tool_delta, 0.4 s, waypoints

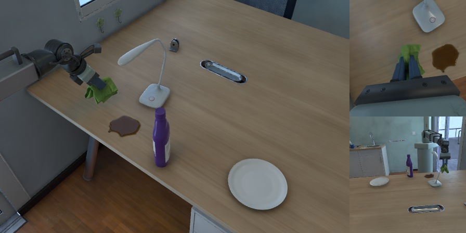R -270 775 874, 37 87 32, 66 0 -75, 13. Camera 1525, 0 74 68, 100 0 0

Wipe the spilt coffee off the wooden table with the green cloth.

R454574459496499508494
